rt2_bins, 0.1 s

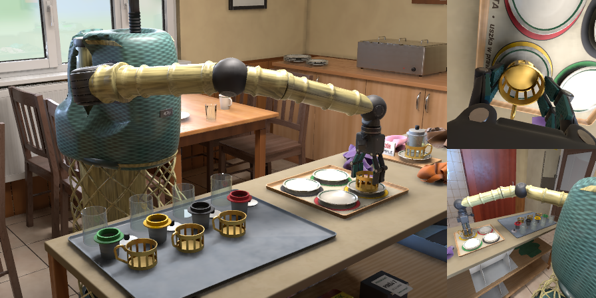R 854 300 58, 0 0 -100, -98 18 0, 74. Base. Camera 1636 -1311 669, -63 72 -29, 75 66 -1

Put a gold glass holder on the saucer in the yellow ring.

0 128 128 128 128 128 128 47 128 128 128
